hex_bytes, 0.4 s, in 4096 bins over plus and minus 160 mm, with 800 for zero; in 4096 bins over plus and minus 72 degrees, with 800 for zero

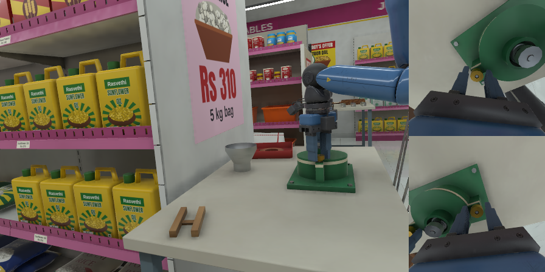R 391 204 975, 0 100 0, 56 0 83, 37. L 313 204 808, 0 100 0, 92 0 39, 37. Base. Camera 1140, -1 14 99, 100 9 0

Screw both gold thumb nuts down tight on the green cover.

8047FF7F58007FF807D997F88088037FF8007F9D99800800800
